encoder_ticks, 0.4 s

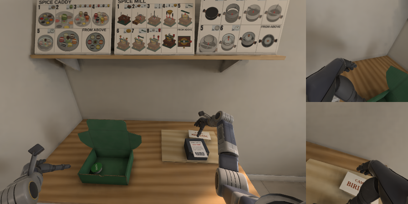R joints 44 53 -7 51 28 -69 -3, 610 -532 109, 17 30 -94, 86 -51 -1, 94, tips 15 -8 124, 21 101 126, 4 102 126, -12 102 122, -28 101 104. L joints -27 22 35 119 -17 -80 59, 540 249 214, 63 -34 -70, -47 -88 0, 96, tips 15 12 123, 21 -106 124, 4 -106 125, -13 -107 122, -28 -104 102. Torso joints 644. Base. Camera 120 -32 673, 83 -29 -48, -33 -94 0
2550,2652,1972,2629,2371,1261,2016,94,15,-8,124,21,101,126,4,102,126,-12,102,122,-28,101,104,1737,2297,2450,3403,1851,1143,2722,96,15,12,123,21,-106,124,4,-106,125,-13,-107,122,-28,-104,102,644,0,0,2048

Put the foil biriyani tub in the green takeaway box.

2560,2716,1987,2468,2394,1341,1940,94,15,-8,124,21,101,126,4,102,126,-12,102,122,-27,101,104,1737,2297,2451,3403,1852,1143,2722,96,15,12,123,21,-106,124,4,-106,125,-13,-107,122,-28,-104,102,644,0,0,2048
